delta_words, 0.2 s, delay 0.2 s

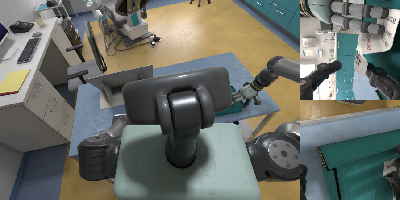R 404 830 568, -42 90 -5, -90 -43 -11, 126, tips 0 -76 145, 23 74 147, 0 73 146, -23 74 147. L 300 760 633, 96 21 19, -21 98 -4, 31, tips 0 28 145, 23 -100 131, 0 -20 147, -23 -101 131. Base. Camera 893, -10 78 61, 99 13 0

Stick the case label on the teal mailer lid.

R right 3 down 11 near 1 tipright 3 close 9t500500500i500487504m500484504r500493502 L left 2 away 6 tipaway 0 close 3t500497500i500497498m500500500r500497497 B500500500
